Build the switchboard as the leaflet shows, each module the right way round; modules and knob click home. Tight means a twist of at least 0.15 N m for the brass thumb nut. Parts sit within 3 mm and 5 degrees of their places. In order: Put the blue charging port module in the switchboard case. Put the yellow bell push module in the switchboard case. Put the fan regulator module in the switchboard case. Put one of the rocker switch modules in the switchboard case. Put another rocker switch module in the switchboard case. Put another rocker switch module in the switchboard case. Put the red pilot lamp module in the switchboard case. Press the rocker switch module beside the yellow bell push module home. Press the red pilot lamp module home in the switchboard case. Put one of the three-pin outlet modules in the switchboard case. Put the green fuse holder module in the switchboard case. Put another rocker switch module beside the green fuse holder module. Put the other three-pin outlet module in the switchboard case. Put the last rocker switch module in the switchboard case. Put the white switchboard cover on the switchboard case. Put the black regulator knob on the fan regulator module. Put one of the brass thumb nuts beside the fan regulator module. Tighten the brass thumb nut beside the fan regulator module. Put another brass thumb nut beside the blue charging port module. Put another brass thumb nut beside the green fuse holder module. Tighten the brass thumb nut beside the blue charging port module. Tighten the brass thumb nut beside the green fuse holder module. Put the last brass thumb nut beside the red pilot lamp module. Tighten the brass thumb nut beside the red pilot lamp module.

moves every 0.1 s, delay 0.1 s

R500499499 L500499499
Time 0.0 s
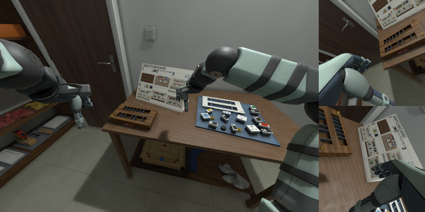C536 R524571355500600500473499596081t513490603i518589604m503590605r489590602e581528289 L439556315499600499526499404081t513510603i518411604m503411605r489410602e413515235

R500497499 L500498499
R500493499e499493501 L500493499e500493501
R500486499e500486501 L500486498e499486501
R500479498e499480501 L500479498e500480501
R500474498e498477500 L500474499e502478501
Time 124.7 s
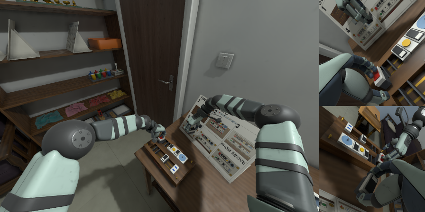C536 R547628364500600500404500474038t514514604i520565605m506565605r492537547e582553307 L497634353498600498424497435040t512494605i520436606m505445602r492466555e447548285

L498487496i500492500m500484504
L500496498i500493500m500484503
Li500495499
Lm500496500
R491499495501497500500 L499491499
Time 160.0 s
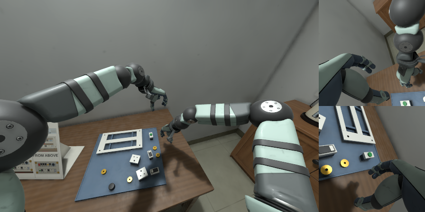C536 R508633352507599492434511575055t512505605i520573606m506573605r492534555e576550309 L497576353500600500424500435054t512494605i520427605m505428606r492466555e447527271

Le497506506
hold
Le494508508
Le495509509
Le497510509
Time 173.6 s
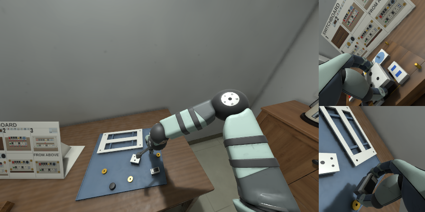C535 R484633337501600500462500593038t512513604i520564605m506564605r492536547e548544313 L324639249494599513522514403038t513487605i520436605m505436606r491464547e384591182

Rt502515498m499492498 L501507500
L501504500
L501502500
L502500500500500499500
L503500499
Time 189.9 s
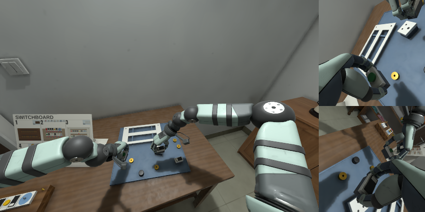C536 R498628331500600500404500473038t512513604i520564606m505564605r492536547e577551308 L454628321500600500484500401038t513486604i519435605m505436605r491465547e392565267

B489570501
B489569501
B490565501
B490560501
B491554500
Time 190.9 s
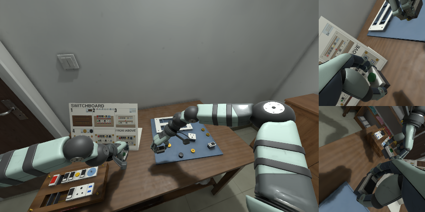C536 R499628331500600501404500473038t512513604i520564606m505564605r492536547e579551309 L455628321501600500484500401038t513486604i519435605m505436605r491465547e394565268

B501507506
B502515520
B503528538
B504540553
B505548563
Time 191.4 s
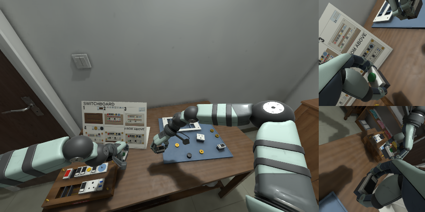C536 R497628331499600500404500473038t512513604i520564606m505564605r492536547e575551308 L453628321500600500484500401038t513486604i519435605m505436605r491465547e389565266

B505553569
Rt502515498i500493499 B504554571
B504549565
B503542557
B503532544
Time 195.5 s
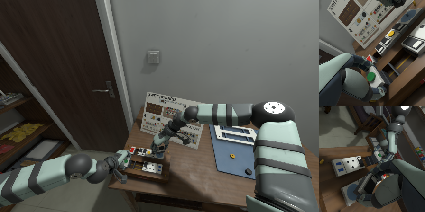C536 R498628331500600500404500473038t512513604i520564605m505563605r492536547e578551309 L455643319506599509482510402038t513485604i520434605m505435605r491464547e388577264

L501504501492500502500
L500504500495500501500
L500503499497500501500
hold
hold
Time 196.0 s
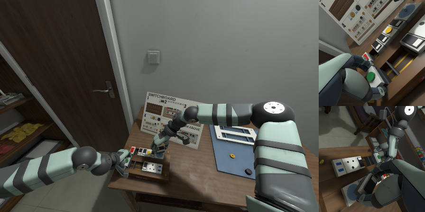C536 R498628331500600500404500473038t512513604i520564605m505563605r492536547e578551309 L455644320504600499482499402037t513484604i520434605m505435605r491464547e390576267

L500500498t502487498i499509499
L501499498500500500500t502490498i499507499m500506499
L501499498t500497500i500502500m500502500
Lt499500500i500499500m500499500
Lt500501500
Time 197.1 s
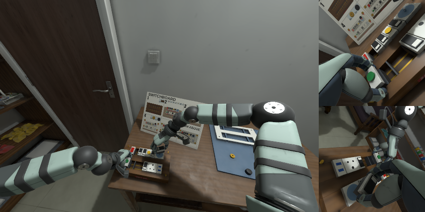C536 R498628331500600500404500473038t512513604i520564605m505563605r492536547e578551309 L455644320504600498482499402049t513490604i520428605m505429605r491464548e391575267

L500499499r501502506
hold
Lr500500503
L500496499
Rt502515497m500493498 L500492499
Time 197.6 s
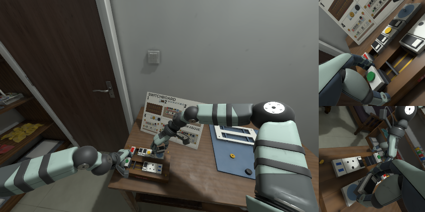C536 R498628331500600500404500473038t512513604i520564605m505563605r492536547e578551309 L455644320504600498482499402061t513498604i520423605m505424605r492466555e391575267

L500486499
L500483499t500496500i500501500m500502500
L500482498500499501500t500497501i500501500m500501500
L500484494499499503500t500492501i500503500m500503500r500500499
L500489488497499504500t500498500i500501500m500501500r501500500e504490503
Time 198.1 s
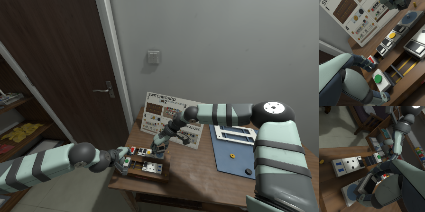C536 R498628331500600500404500473038t513513604i520564605m505563605r492536547e578551309 L455637320503600498483499402058t513495604i520424605m505425605r491466555e392569267

L499494482494500504500
L498497482494500502500t500495500i500503500m500503500
L497498486495500501500t500501500i500502500m500502500e501490498
L498499492r499500500
hold
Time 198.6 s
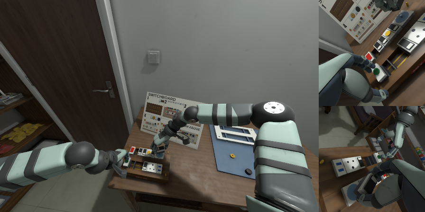C536 R498628331500600500404500473038t513513604i520564605m505563605r492536547e578551309 L454634312499599490483490402051t513491605i520427605m505428605r492466555e393564267

Lt500502500
hold
L500500499
hold
L501500499
hold
L501500499
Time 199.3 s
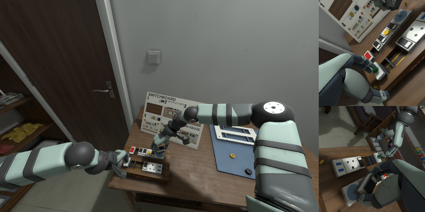C536 R498628331500600500404500473038t513513604i520564605m505563605r492536547e578551309 L454634312499599490483490402053t513494605i520427605m505428605r491466555e393564267

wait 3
L499504499500500501500
L499508500
L499511499
L499513497
L499516496
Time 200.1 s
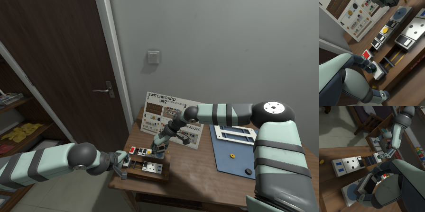C536 R498628331500600500404500473038t513513604i520564605m505563605r492536547e578551309 L454638312498599490483490402053t513494605i520427605m505428605r491466555e393567268

L499517496m500498501
L498517496m500498501
L499514496
Lm500497501
hold
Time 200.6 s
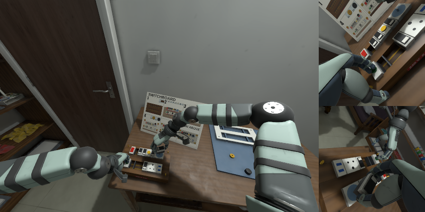C535 R498628332500600501404500473038t513513604i520564605m505563605r492536547e577551310 L454641313499600494483493402052t513494605i519428605m505429604r491466555e392569269

Lm501496502
Li501499501
R498500500500498500500 L498511496t500501500i501498501m501495502
R489500497502491499500 L495499495496501501500
R478500493503482498500 L488486494496503501500m501494502e491494488
R466499488505472498500 L470481494499508500500
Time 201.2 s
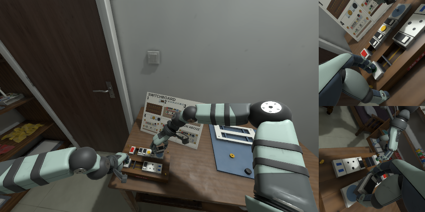C536 R495628331501600502407501464038t513513604i520564605m505563605r492536547e571550311 L452639312498600492482492402056t512494605i520426606m506425606r491466555e390567266

R458498484507464498500 L451483492503514499500i500501500m500501500
R453498482509460499500 L440490489505517498500m499503499
R453499482509460500500 L440496489505517498500
R455502484508460501500 L449499492504515499500
R459505486507462502500 L462499495503511500500
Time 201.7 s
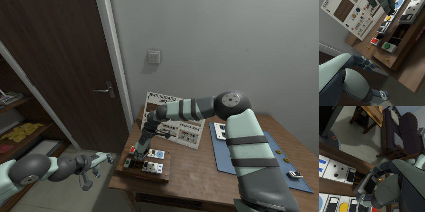C536 R474627323497599515449512415038t513513604i520564605m505563605r492536547e539544312 L428634308500600498458498409055t512494605i520427606m505426606r491466555e375573233

R471513490505472502500 L481500497502506500500
R483519493504482502500 L494500499
R493514497
R499505499501498501500
hold
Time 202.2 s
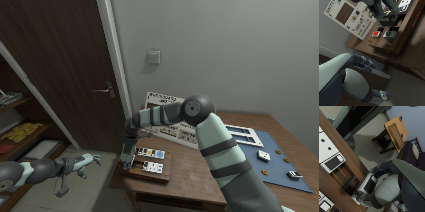C536 R461634319488597520482517403038t513513604i520564605m505563605r492536547e525547309 L420634307500600501451500413055t512494605i520427606m505426606r491466555e374574228

R501499499500500500500
R501499499 L501499499
hold
hold
Rt500515498 L502499500
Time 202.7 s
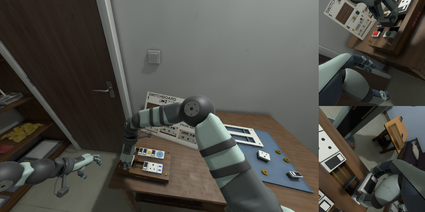C536 R461634319488597519483517403038t513513604i520564605m505563605r492536547e525547309 L420634307500600501451500413055t512494605i520427606m505426606r491466555e373574228

L503498500
hold
hold
hold
R502504499498500499500
R502509500497499498500
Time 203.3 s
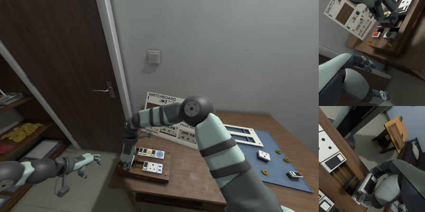C536 R461634319488597519483517403038t512513604i520564605m505563605r492536547e524547309 L420633307500600501451500413055t512494605i520427606m505426606r491466555e373574228

R501512500
R501512500
R501509500
R501507499
R501505499
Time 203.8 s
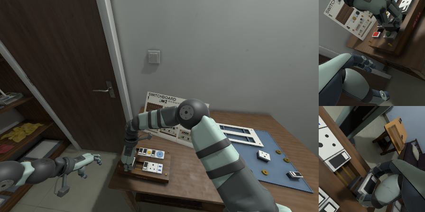C536 R461640319490598517484515402038t512513604i520564605m505563605r492536547e522551310 L420633307500600500451500413055t512494605i520427606m505426606r491466555e374574228

hold
R502501499500500499500
R503500499499500497500
R501500499499500494500
R498500499499500491500
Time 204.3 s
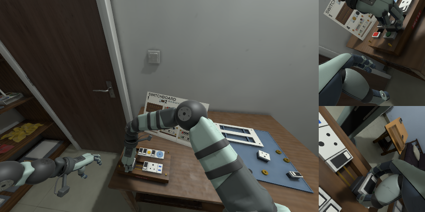C536 R462641319493598516484515402038t512513604i520564605m505563605r492536547e520552309 L420633307500600501451500413055t512494605i520427606m505426606r491466555e373574228

R497501498499500491500
R498501497499500494500
R500502498499500498500t502515498
R501502499498500500500
R501503500494500501500
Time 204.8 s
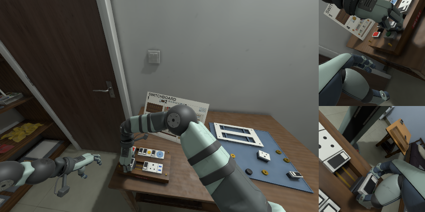C536 R461642319503599514486514402038t513512604i520563605m505563605r492536547e514555307 L420633307500600500451500413055t512494605i520427606m505426606r491466555e374574228

R501504502491500501500
R502504502492500501500
R502504501495500501500
hold
R501503500499500501500
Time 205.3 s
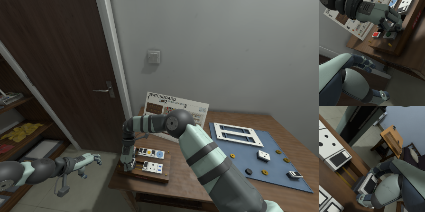C536 R461643320502600503485503401037t513513604i520563605m505562604r492536547e514560309 L420633307500600501451500413055t512494605i520427606m505426606r491466555e373574228

hold
L501500500
hold
R502501500
R502499501t500511498i499496499m500496499
Rt500504500i500498500m500498500
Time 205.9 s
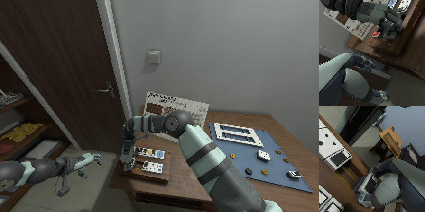C536 R461643320501600502485502401037t513513604i520563605m505563605r492536547e514560310 L420634307500600501451500413055t512494605i520427606m505426606r491466555e373574228

Rt500499500i500499500m500499500
Ri501500500m500499500
R502500500500500500500t500499500i500501500m500500499
Rt500499500m500501500
Rt500497500i500502500m500503500
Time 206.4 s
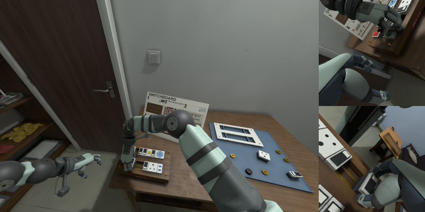C536 R461643320501600502485502401041t513512604i520566605m506565605r492536547e514560310 L420634307500600501451500413055t512494605i520427606m505426606r491466555e374574228

Rt500494500i500508500m500508500r500499502
Rt500491500i499512499m500512500r500499504
Rr500498505
Ri500505500m500505500r500499505
Rr500499504
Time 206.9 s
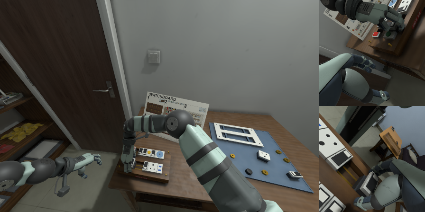C536 R461643320502600502485502401061t513503604i520577605m506576605r492534551e514560310 L420634307500600500451500413055t512494605i520427606m505426606r491466555e374574228

Rr500500503
R501496499i500499500
R501492499
R501487499
R501484499t500502500i500498500m500498500
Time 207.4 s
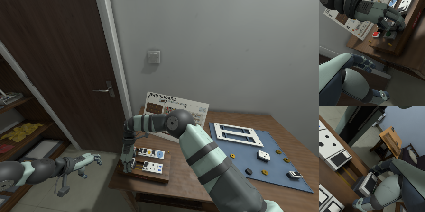C536 R461641320502600502486502401062t513502604i520577605m506577605r492534555e515558309 L420634307500600501451500413055t512494605i520427606m505426606r491466555e374574228

R502484501i500499500m500499500
R502486504500501501500t500506500i500497500m500497500
R503490511503501501500t500502500i500498500m500499500
R505495518505501500500t500503500m500498500
R505497517506501499500t500508500i500495500m500495500r500500499
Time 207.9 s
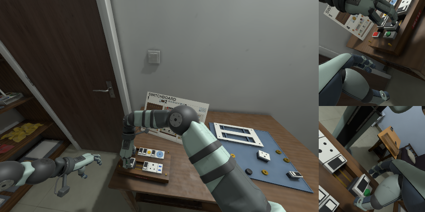C536 R461635324501600505485505401056t513506604i520574605m506575605r492534555e516555309 L420634307500600501451500413055t512494605i520427606m505426606r491466555e373574228

R503498512505500499500t499500500i500499500m500498500r500500501
R502498506
Ri500501500r500500501
Rt500498500
hold
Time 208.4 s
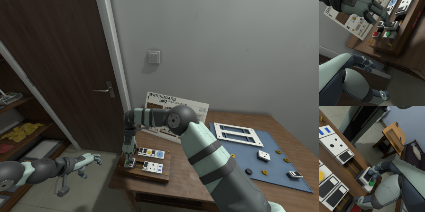C536 R462634328502599510484510402053t512506604i520572605m506572605r492534556e515555308 L420634307500600501451500413055t512494605i520427606m505426606r491466555e374574228

R501500499
R501504499
R502508499501501500500
R502511500
R502513501m500501501
R501519500
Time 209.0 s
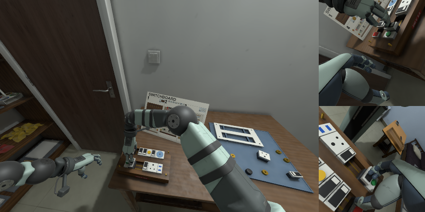C536 R462637329502599511483511402052t513506604i520571605m506571604r492534556e514557309 L420634307500600501451500413055t512494605i520427606m505426606r491466555e373574228

R501521501i500502500m500502501
R501523501m499503502
R501524501
Ri500504502m499505503
R500501502500500500500t500501500i500503502
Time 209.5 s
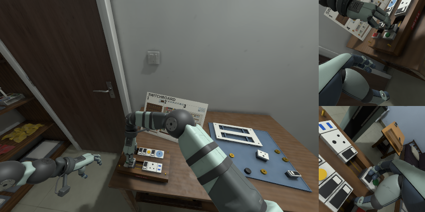C535 R462639330500600508484508402051t513506604i520570604m505569604r492534556e513560311 L420634308500600501451501413055t512494605i520427606m505426606r491466555e373575230

hold
Rm500505502
Rt500501500
Ri499499500
R501503499i499499500m500502501
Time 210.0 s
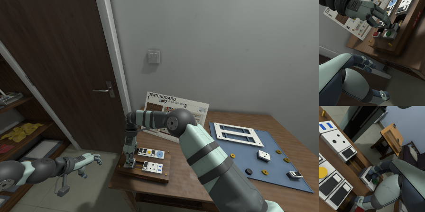C535 R462638329500600507484507402053t513507604i520573606m505572606r492534556e514559310 L420633307500600501451500413055t512494605i520427606m505426606r491466555e373574228

R501502500 L501500500
Ri500499500
R501500499
hold
R502499498t500499500i500501500m499503500
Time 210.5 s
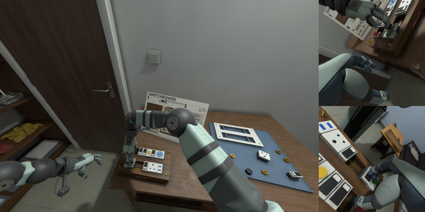C536 R462638329500600508484507402052t513507604i520572606m506572606r492534556e515558309 L420634307500600501451500413055t512494605i520427606m505426606r491466555e373574228

R503498496502500499500
R503497495504500499500m500503499
R502498496503500499500m500500499
R502502498m501498499
R501509499
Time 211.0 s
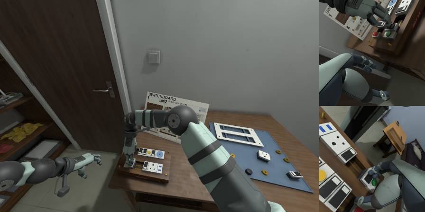C536 R463637328502599511484511402054t513506604i520573606m505575605r492534556e515556308 L420634307500600501451500413055t512494605i520427606m505426606r491466555e373574228

R501513499
R501515500m500499500
R501516500i500501500
hold
Ri500502500m499500502
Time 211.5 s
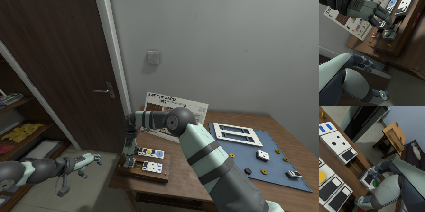C535 R462639329501600509484509402052t513506604i520571605m506572604r492534556e514558310 L420634308500600501451501413055t512494605i520427606m505426606r491466555e373574230

Ri499503500
hold
R501513501i499503501
Ri500504501m500501503
R500515503
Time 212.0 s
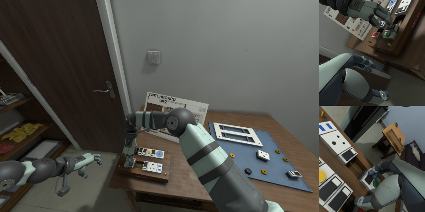C535 R462639329501600509484509402053t513506604i520571605m505572604r492534556e514558310 L420634308500600501451501413055t512494605i520427606m505426606r491466555e373574230

R499516505
R499516504
R499516501m499498502
R500516500
R501516500i499500500m498497502
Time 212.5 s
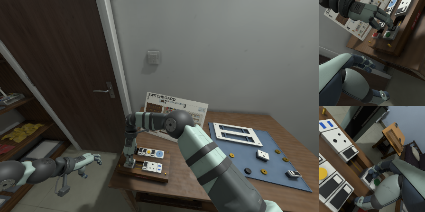C535 R461640330501600508485508402055t513506604i521574605m506575605r492534556e513560311 L420634308500600501451501413055t512494605i520427606m505426606r491466555e373575230

R502516501
R502516502i499500500m498497502
Ri499500501
Rm499496503
R500515502i499499501
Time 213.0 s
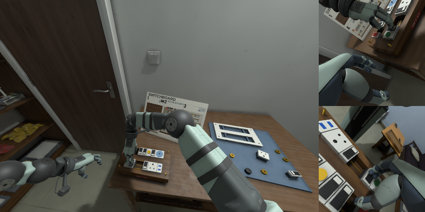C535 R462640329501600507485507401055t513506604i520573606m505574605r492534556e513560311 L420634308500600501451501413055t512494605i520427606m505426606r491466555e373574230

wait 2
R500513503t500499500
R502500503504502499500i499500500
R505486503504504499500
R512478502503507499500
R520477498502510499500i501500500m500501499
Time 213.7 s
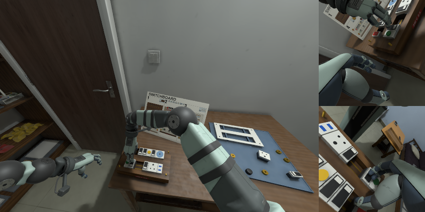C536 R465635329502600509480510403053t512506604i519573606m505571608r492534556e518554308 L420634307500600500451500413055t512494605i520427606m505426606r491466555e374574228

R526485497501513500500m501502498
R529493498501515500500
R540498500500522500500m501502499
R552499500499528501500e568492509
R561499500499532501500
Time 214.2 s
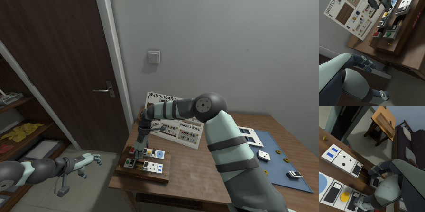C536 R483631329505599509447510416055t512506604i520573606m506573606r492534556e543545312 L420634307500600500451500413055t512494605i520427606m505426606r491466555e374574228

R564499499499533501500
R564500499499534501500
R563500500499534501500
R564500500499534500500e571510472
R564500500499534500500
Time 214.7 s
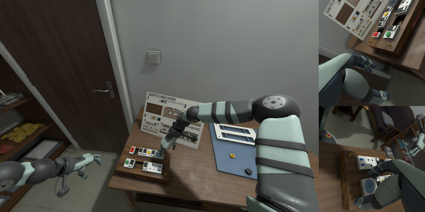C536 R516631330508600504408508461055t512506604i520573606m506573606r492534556e583546304 L420634307500600501451500413055t512494605i520427606m505426606r491466555e373574228

R564500500499534501500
R564500500500534501500
R561500500500533501500
R558500500500532500500e546551453
R553500501500529500500e535573461
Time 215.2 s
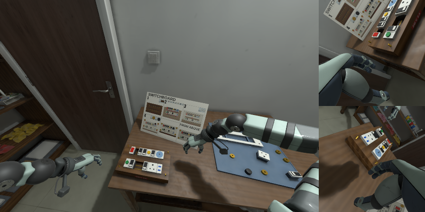C536 R548632331506600499402506521055t512505604i520573606m506573606r492534556e613563280 L420634307500600501451500413055t512494605i520427606m505426606r491466555e373574228

R547500501500525500500e519583472
R546500501500524500500e507570477
R550500501500527500500e502550476
R558500499500530499500e503529470
R562499499500533499500e505511467
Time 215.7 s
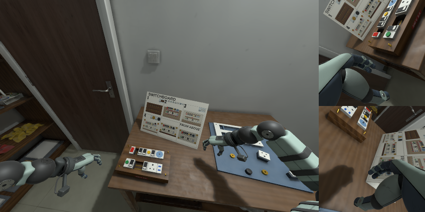C536 R574632332503600497424504565055t512505604i520573606m506573606r492534556e619596265 L420634307500600500451500413055t512494605i520427606m505426606r491466555e373574228

R565499500500534499500e506500466
R566499501501535500500e505495469
R566499501501535499500e504492473
R564499501501534499500e504486476
R565499501501534499500e504481479
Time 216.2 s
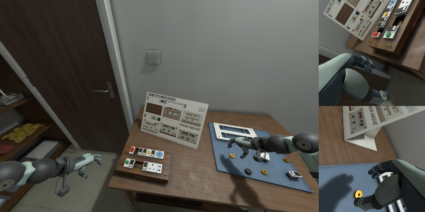C535 R607633332500600496476504597055t512505604i520573606m506573606r492534556e621595249 L420634308500600500451500413055t512494605i520427606m505426606r491466555e373574229

R565499501501534499500e503481485
R565500501502535499500e502487494
R563501501502534499500
R561503501501533499500
R549509501501527499500
